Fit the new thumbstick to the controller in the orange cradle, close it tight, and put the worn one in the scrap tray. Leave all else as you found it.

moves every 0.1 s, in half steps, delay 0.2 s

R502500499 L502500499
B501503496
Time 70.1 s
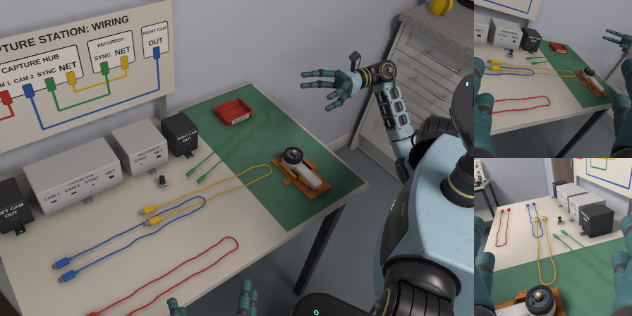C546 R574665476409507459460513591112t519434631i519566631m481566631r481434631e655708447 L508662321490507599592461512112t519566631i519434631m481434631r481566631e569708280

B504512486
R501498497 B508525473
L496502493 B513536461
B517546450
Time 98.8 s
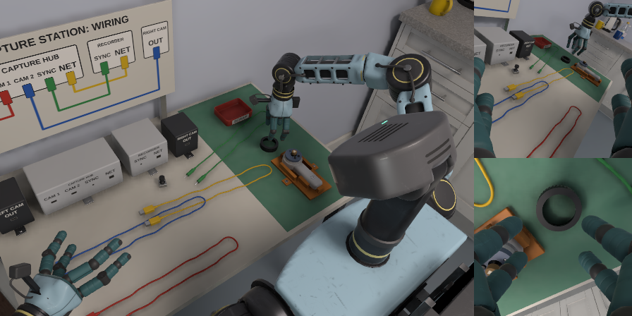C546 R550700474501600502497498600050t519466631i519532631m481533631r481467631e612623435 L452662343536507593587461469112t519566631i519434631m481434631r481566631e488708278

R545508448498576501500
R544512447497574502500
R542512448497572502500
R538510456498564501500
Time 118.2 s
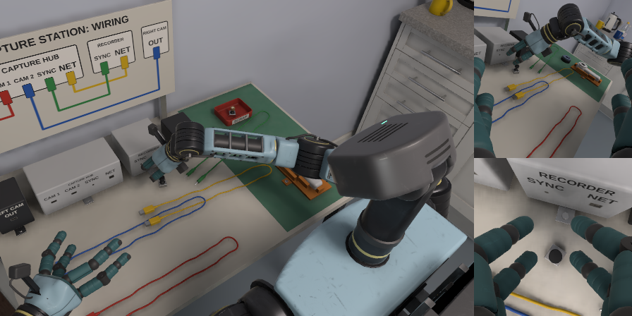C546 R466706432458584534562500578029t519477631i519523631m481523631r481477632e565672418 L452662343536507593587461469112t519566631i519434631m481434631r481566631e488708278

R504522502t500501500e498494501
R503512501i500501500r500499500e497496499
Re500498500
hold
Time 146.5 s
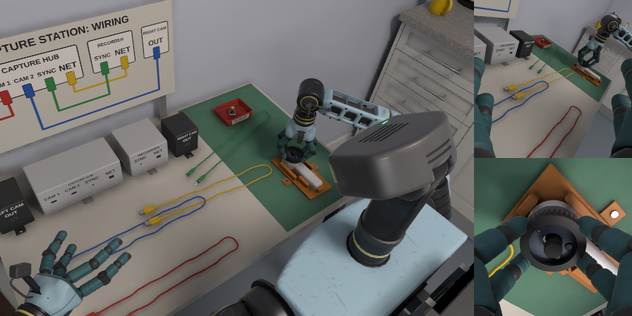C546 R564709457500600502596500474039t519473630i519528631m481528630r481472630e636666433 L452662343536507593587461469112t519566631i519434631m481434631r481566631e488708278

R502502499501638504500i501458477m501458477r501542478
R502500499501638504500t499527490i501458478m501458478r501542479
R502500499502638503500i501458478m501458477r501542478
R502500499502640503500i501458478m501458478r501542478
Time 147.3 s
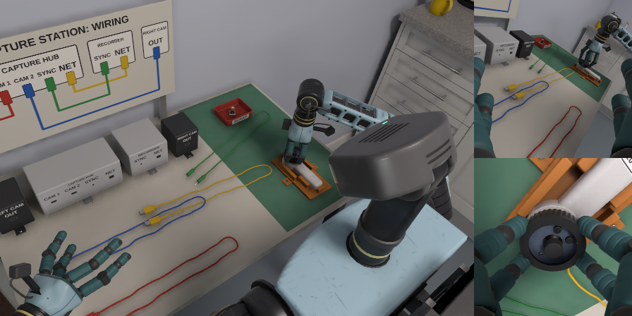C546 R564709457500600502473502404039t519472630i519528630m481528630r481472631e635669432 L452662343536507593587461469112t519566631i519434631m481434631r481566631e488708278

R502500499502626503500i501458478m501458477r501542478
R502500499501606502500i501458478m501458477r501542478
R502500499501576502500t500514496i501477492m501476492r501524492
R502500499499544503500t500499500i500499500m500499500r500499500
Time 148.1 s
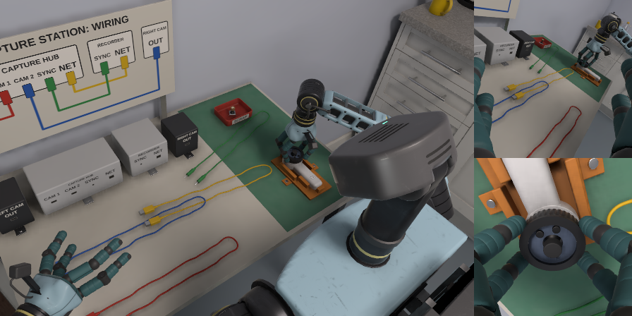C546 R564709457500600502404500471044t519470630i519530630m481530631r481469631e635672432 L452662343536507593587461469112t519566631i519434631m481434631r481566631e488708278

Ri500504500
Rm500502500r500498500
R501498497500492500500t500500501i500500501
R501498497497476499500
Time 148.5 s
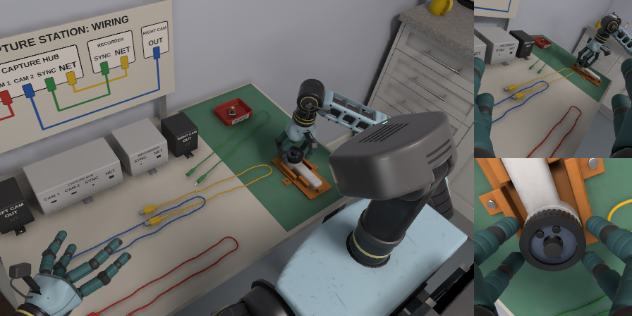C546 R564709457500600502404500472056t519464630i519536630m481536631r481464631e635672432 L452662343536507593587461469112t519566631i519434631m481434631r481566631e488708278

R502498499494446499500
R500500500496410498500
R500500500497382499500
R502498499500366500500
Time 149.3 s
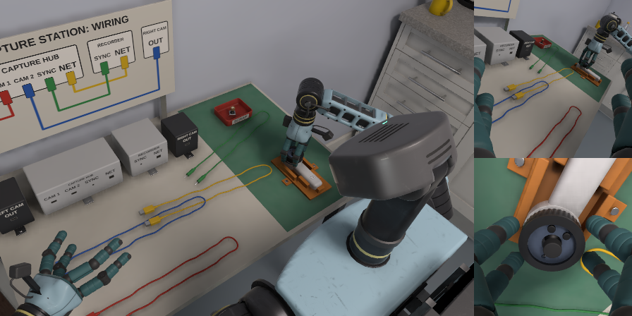C546 R564709457500600500455500411056t519464631i519536631m481536631r481464631e635670432 L452662343536507593587461469112t519566631i519434631m481434631r481566631e488708278

R502500499500358500500
R502500499500358500500
R502498499500358500500
R502498499501356502500
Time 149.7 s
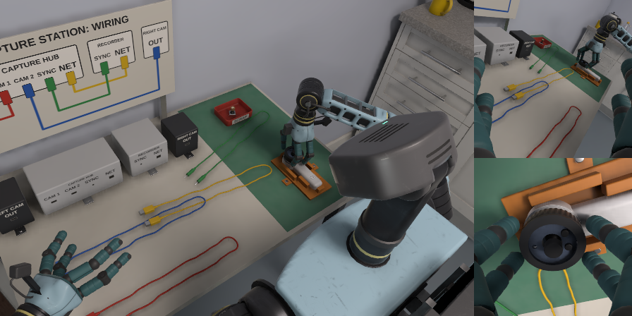C546 R564709457500600500543500410056t519464631i519536631m481536631r481464631e635668433 L452662343536507593587461469112t519566631i519434631m481434631r481566631e488708278

R502498499501356502500
R502498499501356502500
R502500499500358500500
R502500499500358500500
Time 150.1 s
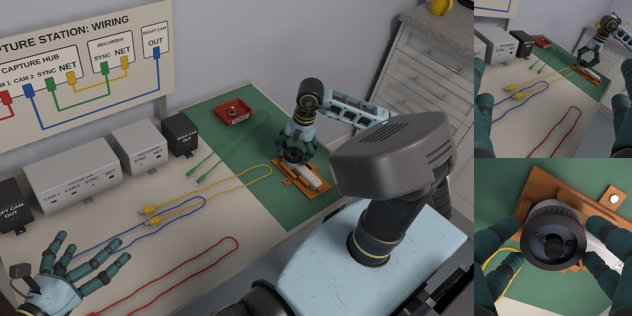C546 R564709457500600500595500469056t519464631i519536631m481536631r481464631e636667433 L452662343536507593587461469112t519566631i519434631m481434631r481566631e488708278

R502500499500358500500
R502498499501358502500
R501498497501370502500
R501498497500390500500
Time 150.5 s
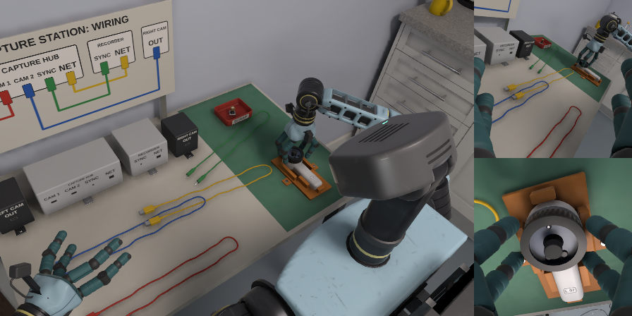C546 R564709457500600500593500537056t519464631i519536631m481536631r481464631e636666433 L452662343536507593587461469112t519566631i519434631m481434631r481566631e488708278

R501500497500422500500
R502500499500456500500
hold
hold
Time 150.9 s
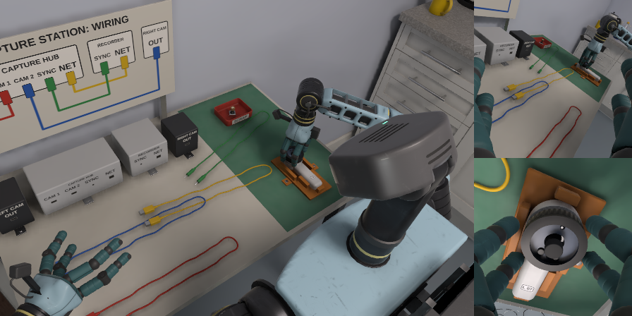C546 R564709457500600500548500588056t519464631i519536631m481536631r481464631e636665433 L452662343536507593587461469112t519566631i519434631m481434631r481566631e488708278

hold
hold
Rt500506500i500494500m500494501r500506501
Rt500512500i500488500m500488501r500512501
Rt500512500i500488500m500488500r500512500
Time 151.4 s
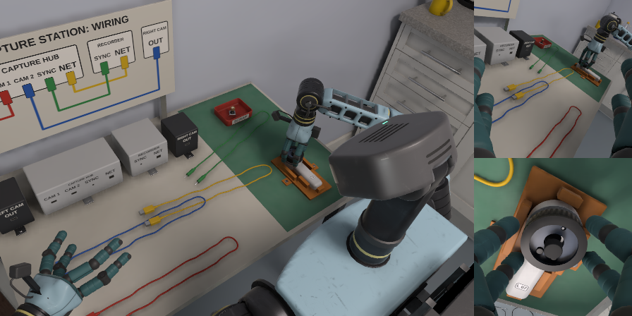C546 R564709457500600500544500590055t519464631i519536631m481536631r481464631e636665433 L452662343536507593587461469112t519566631i519434631m481434631r481566631e488708278

Rt500506499i500489498m500490498r500510498
Rt500517494i500473490m500473491r500525491
Rt500527488i500458479m500458480r500540480
R502498499500506500500t500526489i500460480m500460481r500539481
R502498499500542500500t499527489i500457477m500457478r500541479
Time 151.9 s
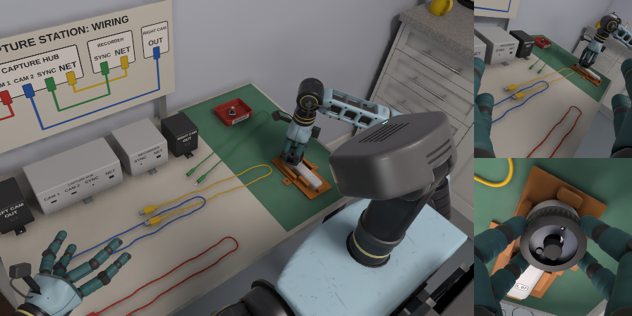C546 R564709457500600500544500590041t519472631i519529631m481529631r481472631e636665433 L452662343536507593587461469112t519566631i519434631m481434631r481566631e488708278

R499498498500582500500
R499498498500614500500
R501498497500628500500i500457478
R502498499500632500500
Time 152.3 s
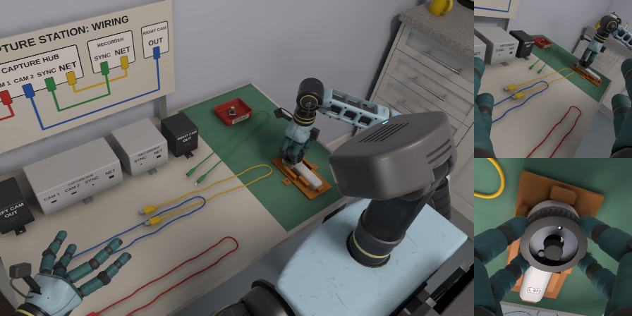C546 R564709457500600500566500575039t519473630i519529631m481528631r481473631e636666433 L452662343536507593587461469112t519566631i519434631m481434631r481566631e488708278

R502500499500632500500
R502500499500634500500
R502500499500634500500
R501500497500634500500
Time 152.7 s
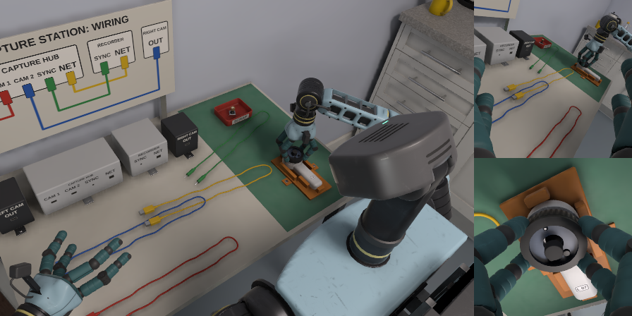C546 R564709457500600500599500511039t519473630i519529631m481528631r481473631e636667433 L452662343536507593587461469112t519566631i519434631m481434631r481566631e488708278

R501498497500634500500
R501498497502634499500
R502498499502634499500
R502500499500634500500
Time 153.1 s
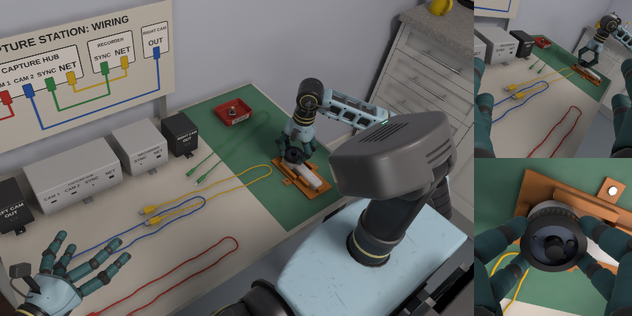C546 R564709457500600499580500440039t519473630i519529631m481528631r481473631e635668433 L452662343536507593587461469112t519566631i519434631m481434631r481566631e488708278

R502500499500634500500
R501500497500632500500
R501500497500632500500
R501498497500634500500
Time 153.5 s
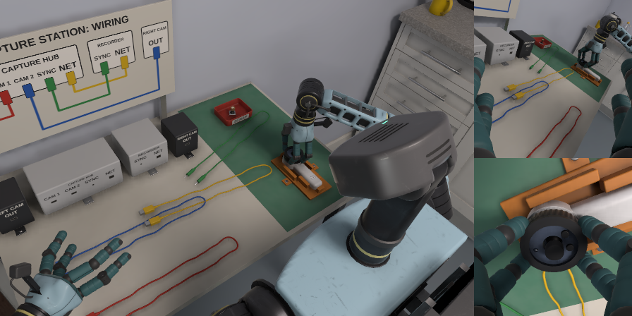C546 R564710457500600500517500401039t519473630i519528631m481528631r481473631e635669432 L452662343536507593587461469112t519566631i519434631m481434631r481566631e488708278

R502498499500634500500
R502498499500634500500
R502498499500630500500
R502500499500614500500
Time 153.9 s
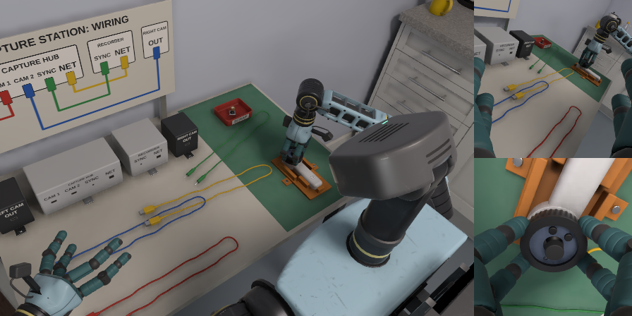C546 R564710457500600500445500416039t519473630i519529631m481528631r481473631e635671432 L452662343536507593587461469112t519566631i519434631m481434631r481566631e488708278

R502498499500592500500t500520493i500465485m500466485r500532486
R501498497500558500500t500507498i500487497m500488497r500512497
Rt500499500i500501500m500501500r500499500
Rt500497500i500503500m500503500r500497500
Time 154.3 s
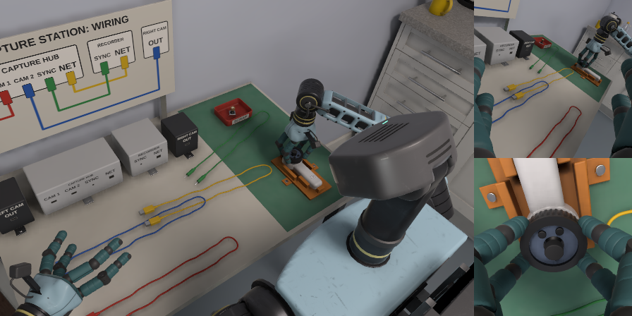C546 R564710457500600500409500459039t519473630i519529631m481528631r481473631e634672432 L452662343536507593587461469112t519566631i519434631m481434631r481566631e488708278

Rt500496500i500505500m500505500r500496500
Rt499494501i500506500m500506500r500493500
Rt499494501m500506500r500493500
Rt499497501m500503500r500496500
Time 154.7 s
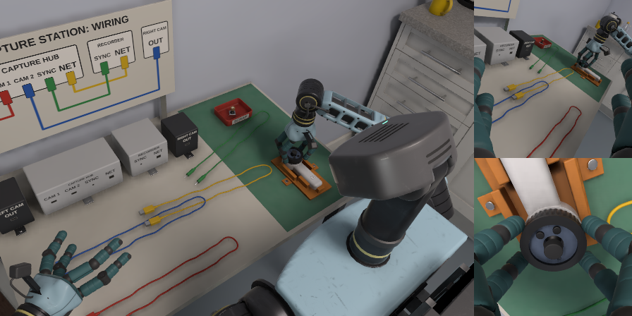C546 R564710457500600500404500471047t519469630i519532631m481532631r481469631e634672432 L452662343536507593587461469112t519566631i519434631m481434631r481566631e488708278

R502500499500494500500i500501500r500499500
R502500499500460500500
R502500499500418500500
R502500499500386500500
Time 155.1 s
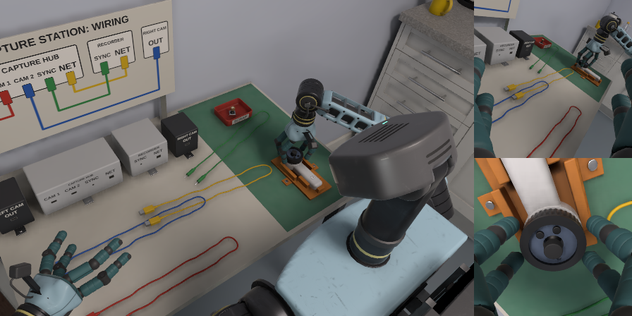C546 R564710457500600500405500469056t518464631i519536631m481536631r481464631e634672432 L452662343536507593587461469112t519566631i519434631m481434631r481566631e488708278

R502500499500372500500
R502498499500368500500
R502498499500368500500
R502498499500368500500
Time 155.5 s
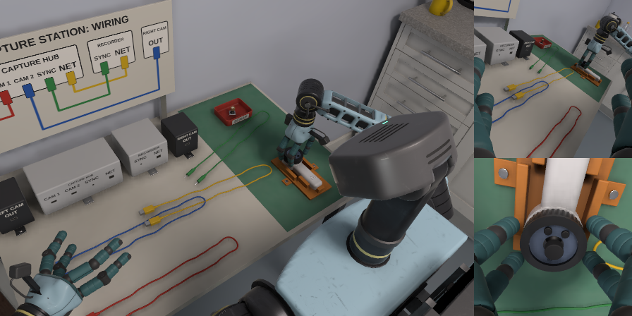C546 R564710457500600500440500420056t518464631i519536631m481536631r481464631e635671432 L452662343536507593587461469112t519566631i519434631m481434631r481566631e488708278

R502498499500368500500
R502498499500366500500
R502500499500366500500
R502500499500366500500
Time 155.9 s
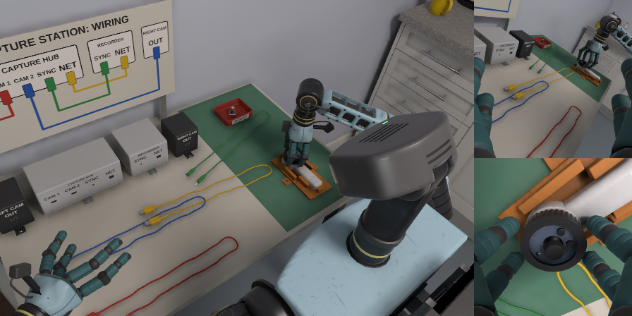C546 R564710457500600500510500401056t518464631i519536631m481536631r481464631e635669432 L452662343536507593587461469112t519566631i519434631m481434631r481566631e488708278

R502500499501366502500
R502498499501366502500
R501498497501366502500
R502498499500368500500
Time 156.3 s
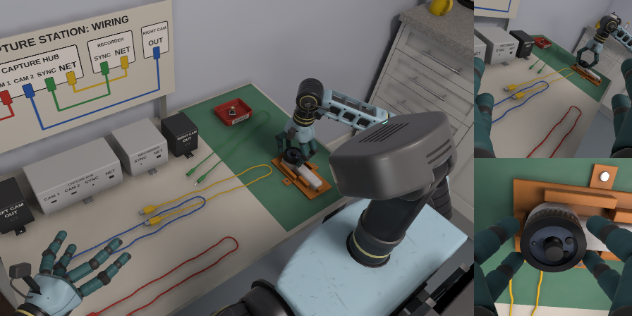C546 R564710457500600500576500435056t518464631i519536631m481536631r481464631e635668433 L452662343536507593587461469112t519566631i519434631m481434631r481566631e488708278

R502498499500368500500
R502498499500368500500
R502500499500366500500
R502500499501366502500
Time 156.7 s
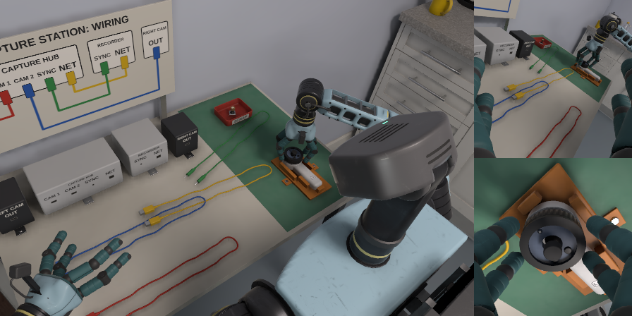C546 R564710457500600500600500504056t518464631i519536631m481536631r481464631e636667433 L452662343536507593587461469112t519566631i519434631m481434631r481566631e488708278

R502500499501370502500
R502498499500386500500
R501498497500408500500
R501498497500442500500
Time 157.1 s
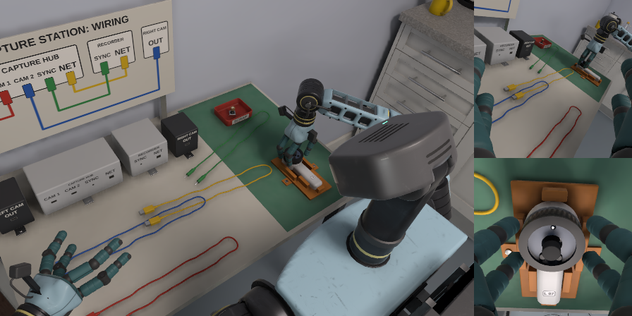C546 R564710457500600500571500571056t518464631i519536631m481536631r481464631e636666433 L452662343536507593587461469112t519566631i519434631m481434631r481566631e488708278

hold
hold
Rt500506500i500494500m500494500r500506500
Rt500512500i500488500m500488500r500512500
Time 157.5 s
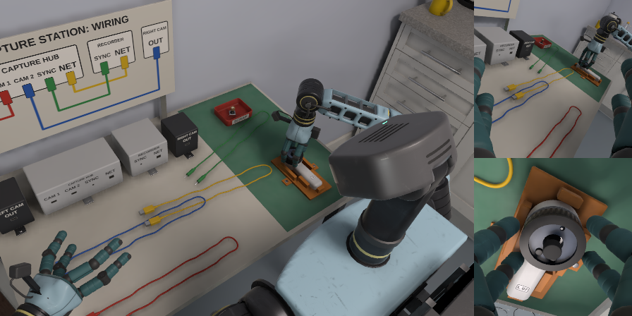C546 R564710457500600500544500590056t518464631i519536631m481536631r481464631e636666433 L452662343536507593587461469112t519566631i519434631m481434631r481566631e488708278

Rt500511500i500488500m500488500r500512500
Rt500502499i500495499m500495499r500504499
Rt500513495i500478493m500478493r500519494
Rt500525491i500462484m500462484r500536485
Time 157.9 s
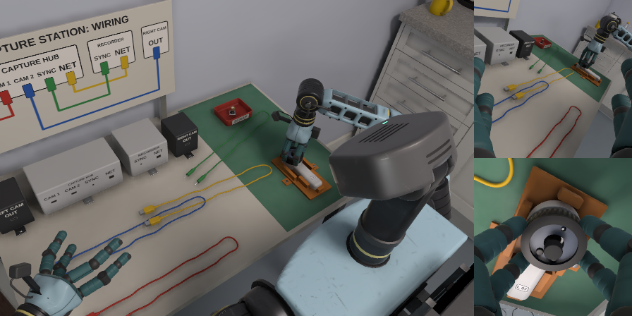C546 R564710457500600500544500590044t518471632i519531632m481531631r481471631e636666433 L452662343536507593587461469112t519566631i519434631m481434631r481566631e488708278

R502500499500506500500t500530488i500457478m500457479r500542479
R502498499500542500500t500528489
R502498499500582500500
R500498500500614500500r500540480
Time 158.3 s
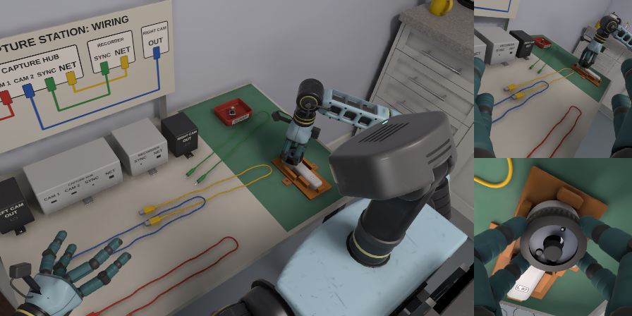C546 R564710457500600500546500589040t519472630i519529631m481528631r481473630e636666433 L452662343536507593587461469112t519566631i519434631m481434631r481566631e488708278

R500500500500628500500
R502500499500634500500
R502500499500636500500
R501498497500636500500
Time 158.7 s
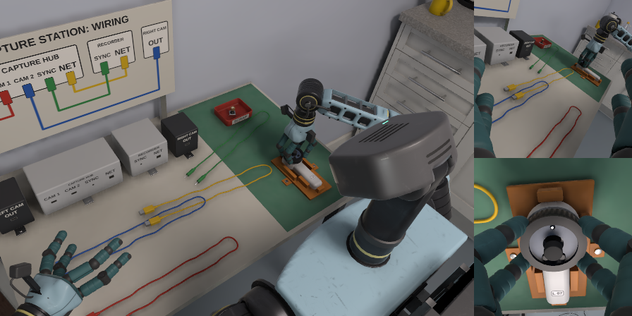C546 R564710457500600500589500546040t519473630i519529631m481528631r481473630e636666433 L452662343536507593587461469112t519566631i519434631m481434631r481566631e488708278

R501498497500634500500
R502500499502634499500
R502500499502634499500
R502500499500636500500
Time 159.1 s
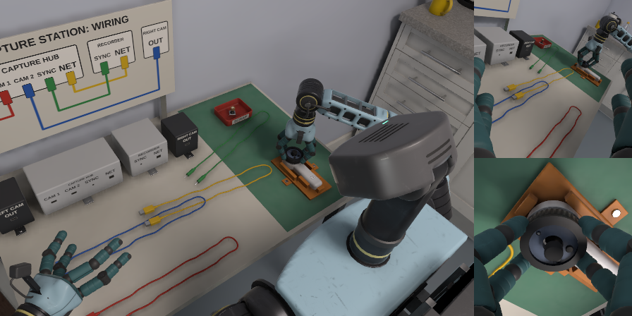C546 R564710457500600499596500472040t519473630i519529631m481528631r481473630e635668433 L452662343536507593587461469112t519566631i519434631m481434631r481566631e488708278

R501500497500636500500e500500500
R501500497500636500500
R502498499500634500500
R502498499500634500500
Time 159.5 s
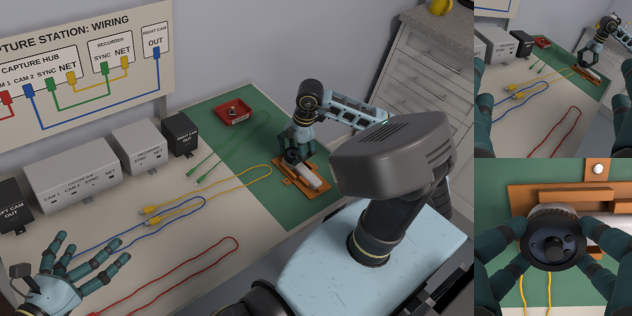C546 R564710457500600499550499414040t519473630i519528631m481528631r481472630e635669433 L452662343536507593587461469112t519566631i519434631m481434631r481566631e488708278

R502498499500634500500
R501498497500636500500
R501500497500636500500
R501500497500636500500
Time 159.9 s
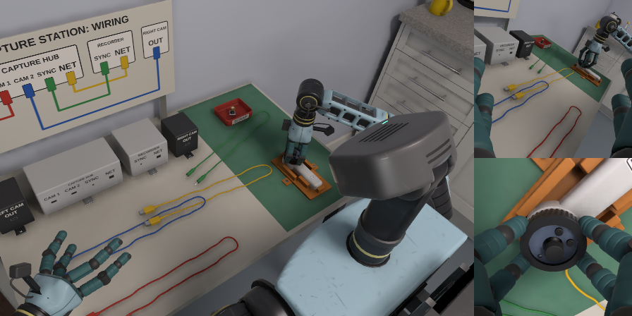C546 R564710457500600500477500403040t519473630i519528631m481528631r481473630e635669432 L452662343536507593587461469112t519566631i519434631m481434631r481566631e488708278

R502498499500630500500
R502498499500610500500
R501498497500584500500
R501498497500552500500
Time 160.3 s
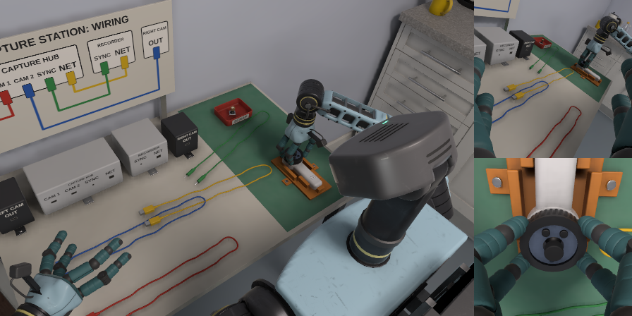C546 R564710457500600500422500438039t519473630i519528631m481528631r481472630e635670432 L452662343536507593587461469112t519566631i519434631m481434631r481566631e488708278

hold
hold
Ri501459480m501459479r501540480
Ri501459480m501459479r501540480
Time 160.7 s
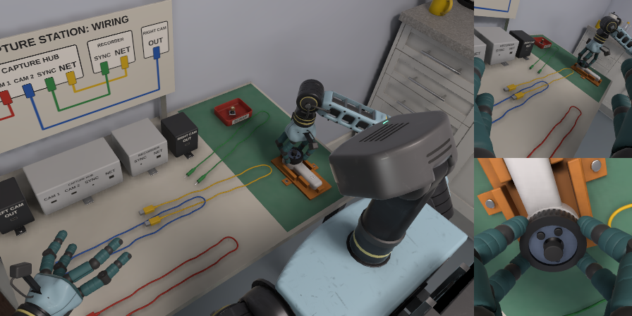C546 R564710457500600500405500468039t519473630i519528630m481528631r481473630e635671432 L452662343536507593587461469112t519566631i519434631m481434631r481566631e488708278

Ri501459480m501459479r501540480
Rt499514497i501477493m501477493r501522493
Rt500501500i500501500m500501500r500501500
Rt500498500i500502500m500502500r500498500
Rt500496500i500504500m500504500r500496500
Rt500494500i500506500m500505500r500494500
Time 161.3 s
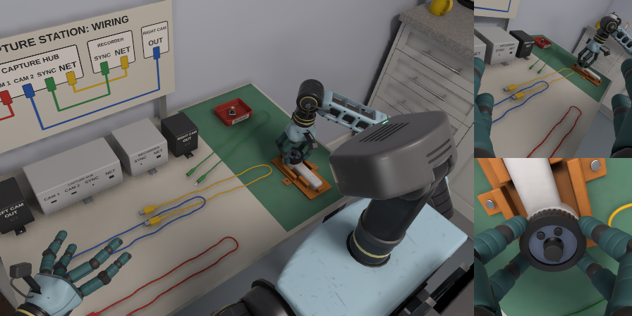C546 R564710457500600500405500469040t519472630i519528631m481528631r481472630e635671432 L452662343536507593587461469112t519566631i519434631m481434631r481566631e488708278

Rt499494500i500506500m500506500r500494500
Ri500504500m500504500
Rt499499501r500498500
R502492499t500500501
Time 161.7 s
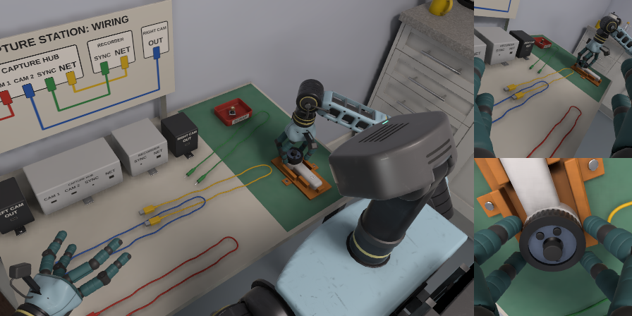C546 R564710457500600500404500471051t519466630i519534631m481533631r481467631e635671432 L452662343536507593587461469112t519566631i519434631m481434631r481566631e488708278

R502476499
R502456499
R502436496503500501500e497474509
R506426491511496505500e513464506
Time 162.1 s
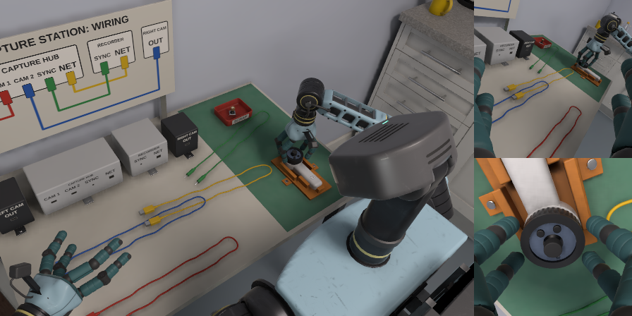C546 R564708457500600500404500471056t519464631i519536631m481536631r481464631e635671432 L452662343536507593587461469112t519566631i519434631m481434631r481566631e488708278

R513426484524492510500e534458497
R518432476532488515500
R520440472538486518500
R520446472540484517500
